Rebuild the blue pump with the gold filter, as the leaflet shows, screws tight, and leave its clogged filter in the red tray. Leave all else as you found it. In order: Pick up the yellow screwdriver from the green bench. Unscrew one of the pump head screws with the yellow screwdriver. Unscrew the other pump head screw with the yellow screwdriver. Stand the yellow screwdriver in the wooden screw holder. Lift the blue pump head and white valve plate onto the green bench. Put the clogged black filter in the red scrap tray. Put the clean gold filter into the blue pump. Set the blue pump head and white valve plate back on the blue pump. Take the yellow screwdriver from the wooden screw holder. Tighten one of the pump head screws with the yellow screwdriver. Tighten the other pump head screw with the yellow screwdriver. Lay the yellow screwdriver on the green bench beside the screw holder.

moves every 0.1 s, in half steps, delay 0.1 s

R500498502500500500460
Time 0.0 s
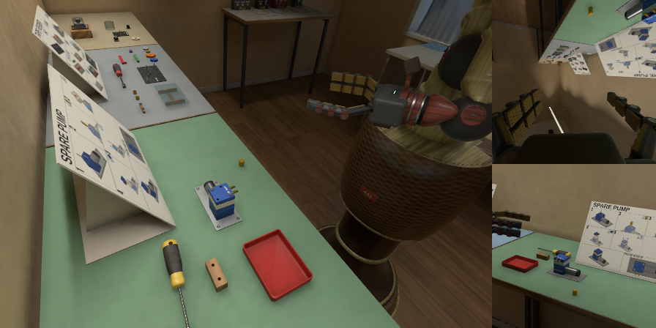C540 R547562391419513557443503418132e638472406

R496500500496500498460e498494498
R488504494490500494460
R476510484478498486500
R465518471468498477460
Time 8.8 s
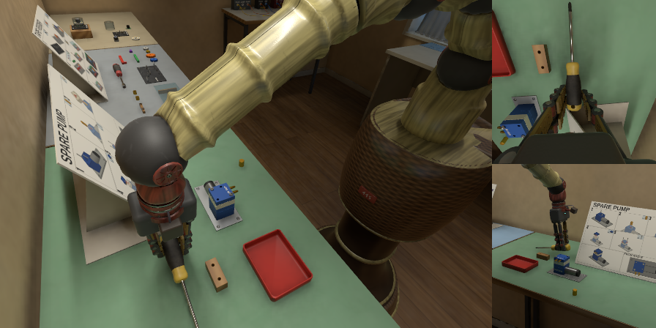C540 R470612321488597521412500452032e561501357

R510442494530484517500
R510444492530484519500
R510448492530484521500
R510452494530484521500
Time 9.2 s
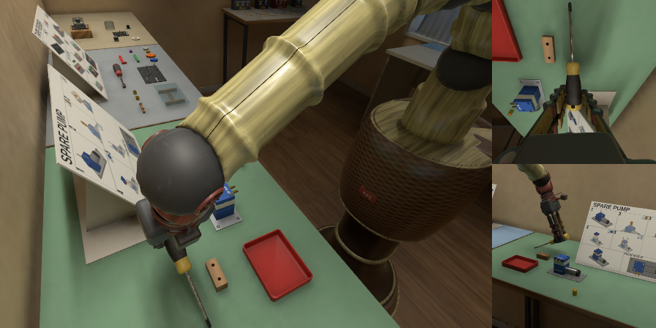C540 R472601319473589538418500443032e568497352

R512458496528484521500
R512460496528484523500
R512462496526484524500
R510464494526484524500
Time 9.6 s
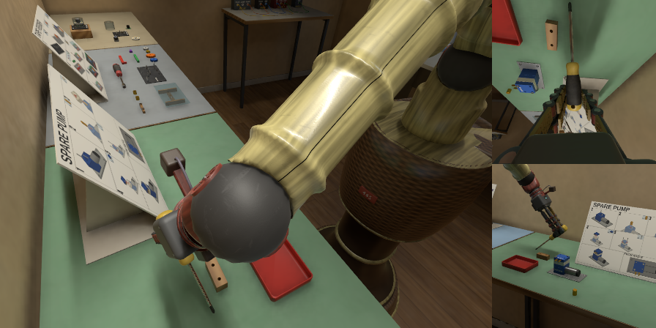C540 R474593318456575550425500434032e576495347

R510468496526484524500
R510470496526486524500
R510474498524484524500
R512476496521484526500
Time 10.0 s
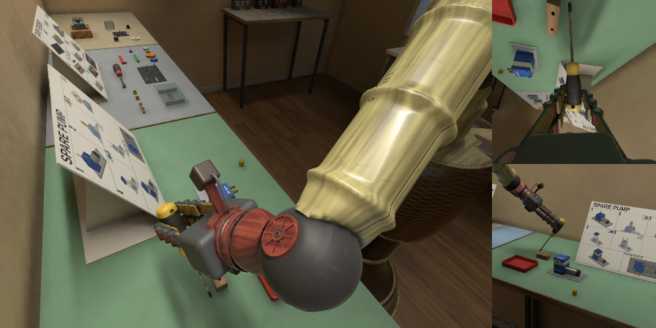C540 R476587316439556556433500426032e581496344

R512480498521484526500
R512486498521484528500
R510492498521484528500
R510496498519484528500
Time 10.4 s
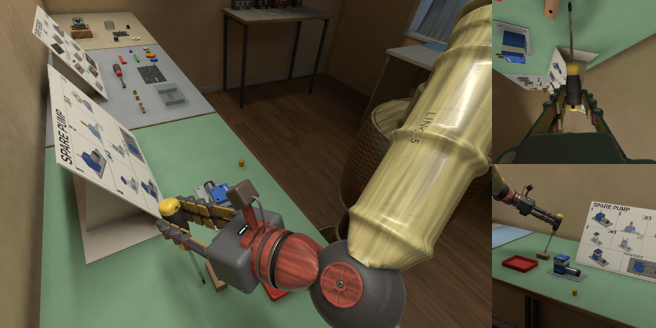C540 R478584315424534555442500419032e586499342

R508498498519484528500
R510502500517484530500
R510508500517484530500
R508514500515484530500
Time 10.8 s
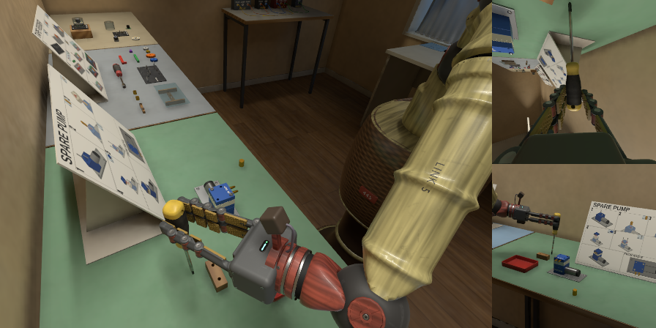C540 R480585314413511549451500413032e587506341

R508518500515484532500
R508520500513486530500
R508520500510490522500
R508518500504496508500
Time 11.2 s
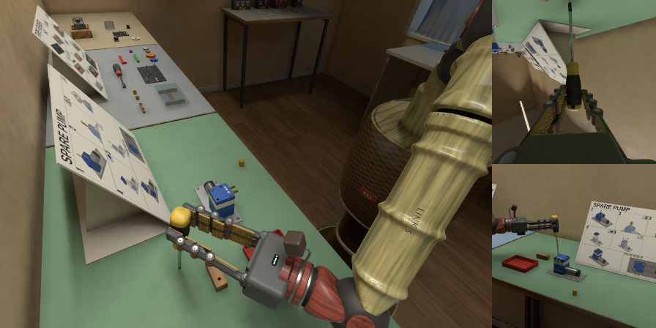C540 R481589313409487539460500408032e585517339

R508514500490498480500e514486508
R510512500481500454500
R514510502473500437500
R516510502473502437500
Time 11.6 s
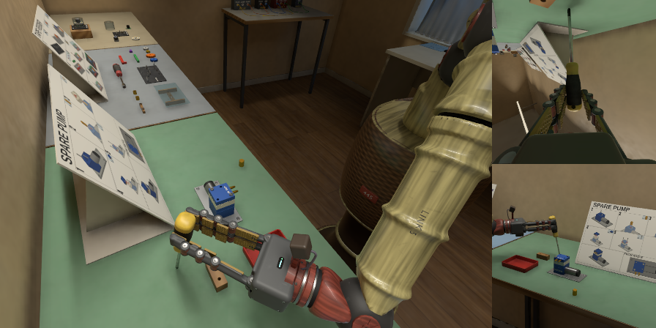C540 R483589312408504538461500408032e590505343

R512508500473502437500
R512510500475500438500
R514510502475500440500
R514512502473500439500
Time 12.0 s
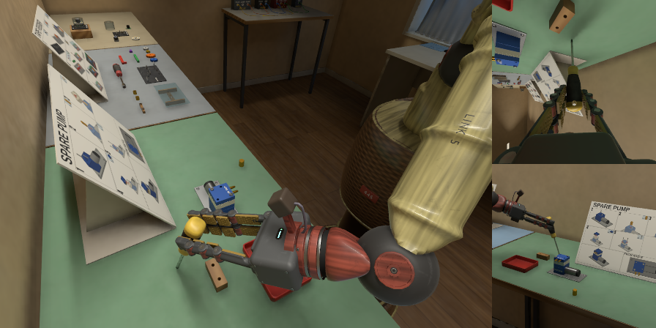C540 R485588311419547535461500408032e592487350

R512512502473500439500
R510510502473500439500
R510510502473500439500
R508508502475500442500
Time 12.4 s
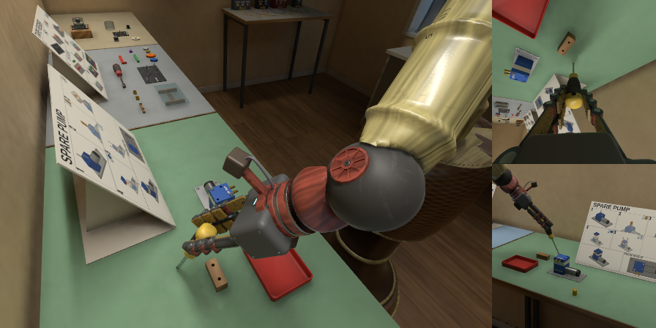C540 R487589311445580524460500408032e587476357

R506506502483498462500
R504504502490498482500
hold
hold
